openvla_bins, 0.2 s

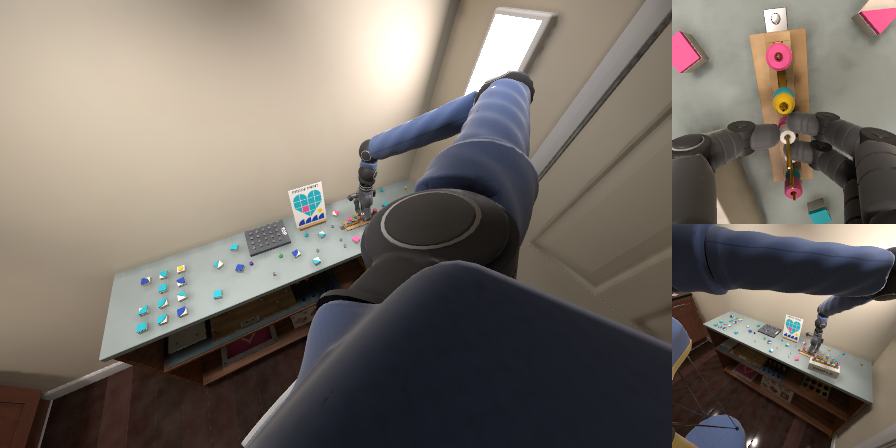R 134 -40 1152, 1 67 75, -27 -72 64, 3, tips 0 -15 159, 15 11 160, -15 10 160. Base. Head -58 48. Camera 877, 0 -66 -75

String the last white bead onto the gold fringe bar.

128 128 128 128 128 128 0 128 128 128 128 128 128 128 128 128 128 128 128 128 128
